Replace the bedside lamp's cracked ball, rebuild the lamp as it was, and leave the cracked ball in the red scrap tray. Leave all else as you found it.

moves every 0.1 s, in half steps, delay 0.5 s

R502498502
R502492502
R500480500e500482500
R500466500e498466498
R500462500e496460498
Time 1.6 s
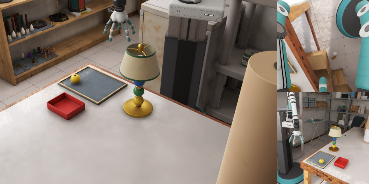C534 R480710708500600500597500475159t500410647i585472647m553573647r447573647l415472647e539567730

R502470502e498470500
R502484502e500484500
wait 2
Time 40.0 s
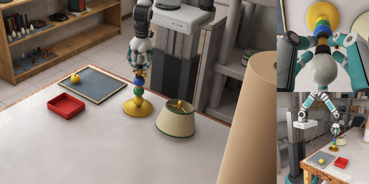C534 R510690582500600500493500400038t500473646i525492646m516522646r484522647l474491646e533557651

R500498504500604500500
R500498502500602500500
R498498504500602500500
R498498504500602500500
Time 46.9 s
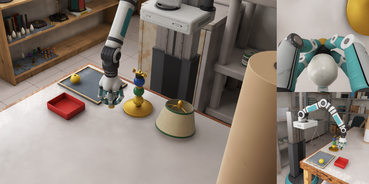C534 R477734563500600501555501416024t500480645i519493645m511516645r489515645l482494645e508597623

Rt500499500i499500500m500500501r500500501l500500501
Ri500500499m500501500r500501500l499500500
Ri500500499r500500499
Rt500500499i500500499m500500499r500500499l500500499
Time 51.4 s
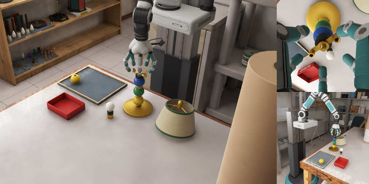C534 R509693582500600500439500421084t500450647i547485646m529540647r471540647l453485647e532558649

R500552504498498500500t500505500i495502500m497496500r503496500l505501500
R500536504t500506500i494502500m496495500r504495500l506502500
R500520504t500508500i492503500m495493500r505493500l508503500
R498508504t500510500i491503500m494491500r506492500l510503500
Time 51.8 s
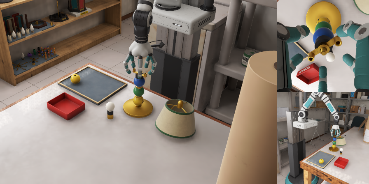C534 R509699581500600501439501420082t500451647i546485647m529539647r471539647l453485647e530561645

R498500502t500511500i490503500m493491500r507491500l511503500
Rt500503499i496501499m497496499r503496499l504501499
R500498502t500508497i488504496m493490495r507490495l512504495
Rt500515493i479507490m487481489r513483490l520507490
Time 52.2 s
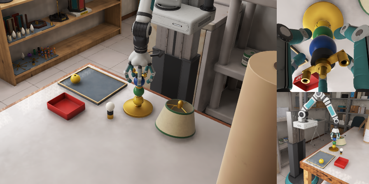C534 R509709581500600500440500420068t500459647i539487647m524534647r475534647l460487647e529565640

Rt500519491i474508487m485478486r515479487l525508487
Rm485479487r515480488l524508488
hold
Rm486479488
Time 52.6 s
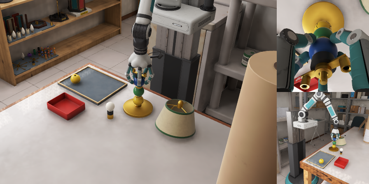C534 R509710581500600500440500420051t500467647i532490647m519527647r481527647l469490647e529566639

R500496502
hold
hold
hold
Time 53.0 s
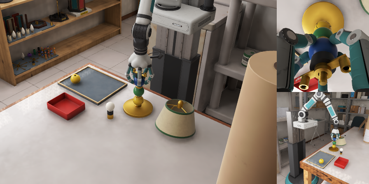C534 R509710581500600500440500420048t500468646i531490646m518526646r482525646l471490646e529566639

hold
R500494504
R500478504
R500460504
R498442502
R498428502
R500424504i475507487m487478488r514481489l523507488
R500428504
R498444504
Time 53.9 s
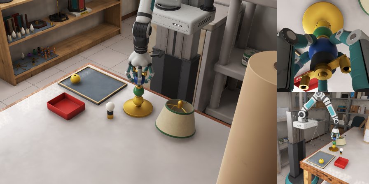C534 R509706581500600500440500420048t500468646i531490646m518526646r482525646l471490646e530563642

R493462507
R482484518
R469502532
R457524545
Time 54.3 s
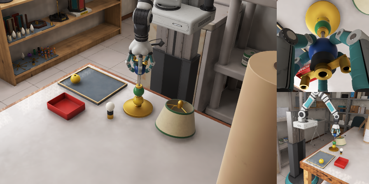C534 R510691581500600500440500420048t500468646i531490646m519526646r482525646l471490646e533557651

R446540554
R442554561
R440564561
R442570559
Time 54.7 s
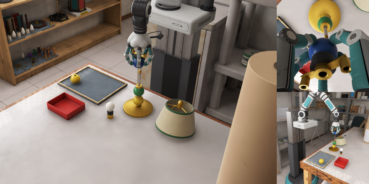C534 R506687585500600500440500420048t500468646i531490646m519526646r482525646l471490646e532554655

R444574557
R448578554
R450580552500502502500i474506487m488478488r514482489
R451582550
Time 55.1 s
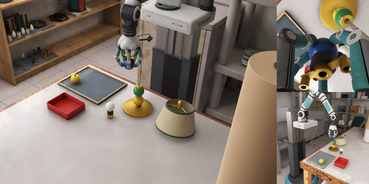C534 R493699597500600500440500420048t500468646i531490646m519526646r482525646l471490646e524557654

R453584548
R459580543500500500500
R466572536
R477558525
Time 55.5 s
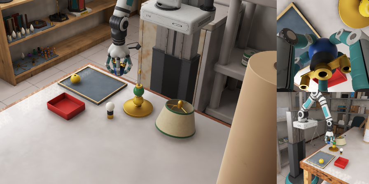C534 R481716608500600500440500420048t500468646i531490646m519526646r482525645l471490646e512565649

R488544517l523506489
R495530509
R498522504t500514494i480505491m490483492r510486493l518504492
R500510502t500505498i493502498m496494498r504495498l506502498
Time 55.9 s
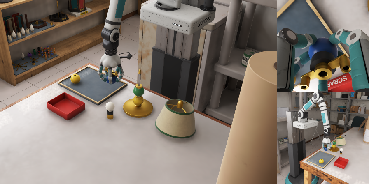C534 R472735617501600500440501420047t500468646i531490646m519525646r482525645l471491646e499577645

Rt500499500i500500501m501500500r500501500l500501500
Ri501500500l499500500
Rm500500499r500501500
Rt500499500i500500499m500500499r499500500l499500500
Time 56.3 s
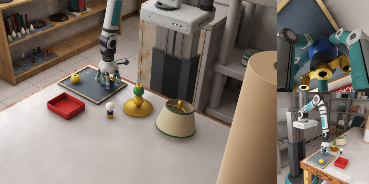C534 R470743619500600500440500420048t500468646i531490646m519525646r482525645l471490646e494584643

Rt500497500i502499500m501502500r498502500l498499500
Rt500493500i506498500m504506500r495506500l493497500
Rt500490500i509497500m506509500r493509500l490496500
Rt500492500i508497500m505508500l490497500
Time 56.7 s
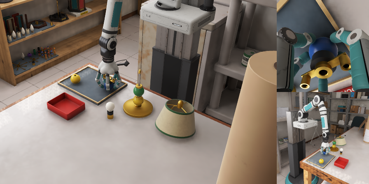C534 R470743619500600500440500420052t500466646i533489647m521527646r481527646l469490646e494584643

hold
hold
Ri501500500
hold
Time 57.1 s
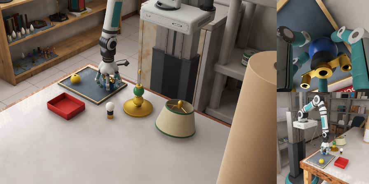C534 R470743619500600500440500420065t500459646i538487647m524532646r477532646l463488646e494584643

Rt500499500r499501500
Rm500500501
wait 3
R500500502
hold
hold
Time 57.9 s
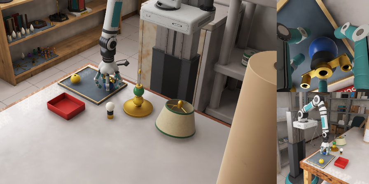C534 R470743619500600500440500420076t500454646i543486647m527537647r473537646l456486646e494584643

hold
R502478502
R502454502
R500434502
R502428502t500501501i498501500m498498500r500499501l501500501
R506436497496500498500t500504501i495502500m496496500r502497501l504501501
R515450490493502495500t500505500l505501500
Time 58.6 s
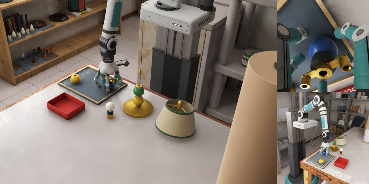C534 R470743619500600500440500420076t500454646i543486647m527537647r473537646l456486646e495583643

R531456474487502491500t500505500m498497500r503496500l505501500
R552458458480502486500t500506498i493502498m495493498r505493498l508503498
R565460448476504485500t500501500i499500500m500499500r501499500l501501500
R570462444476504485500m501501500r501500500
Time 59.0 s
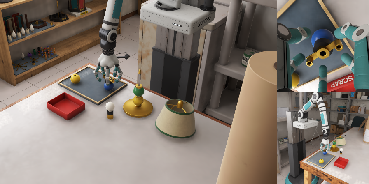C534 R471729619500600500440500420075t500454647i542486647m526536647r473537647l457486647e501572649

R572466442476504483500r499501501
R572470440474504483500
R568474440474504485500i501500500
R564480444476502485500
